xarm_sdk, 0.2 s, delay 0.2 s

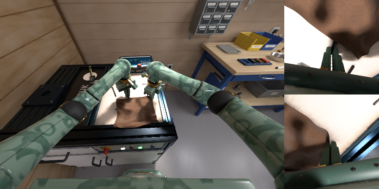R 518 -61 921, 0 0 -100, 80 -60 0, 2. L 554 97 914, 0 1 -100, -51 86 1, 5. Base. Head 0 49. Camera 139 0 1388, 66 0 -75, 0 -100 0
right.set_servo_cartesian([518.1, -60.7, 921.5, 179.9, -0.2, 53.0])
right.set_gripper_position(14)
left.set_servo_cartesian([553.7, 97.4, 914.3, 179.5, 0.3, -149.3])
left.set_gripper_position(41)
base.move(0.0, 0.0, 0.0)
head.move(0.0, 48.7)

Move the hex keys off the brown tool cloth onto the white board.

right.set_servo_cartesian([518.1, -60.5, 921.5, 179.9, -0.2, 53.0])
right.set_gripper_position(35)
left.set_servo_cartesian([560.9, 100.3, 914.8, 179.6, 0.3, -149.2])
left.set_gripper_position(10)
base.move(0.2, -0.1, 0.0)
head.move(0.1, 48.7)
